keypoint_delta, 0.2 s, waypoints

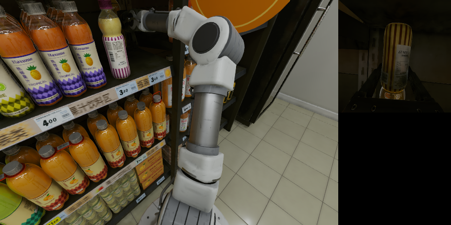R -253 125 772, -62 17 77, -78 0 -63, 62. Camera 1340, 0 65 76, 100 0 0

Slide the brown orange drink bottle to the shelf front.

R521498465493502494508502507
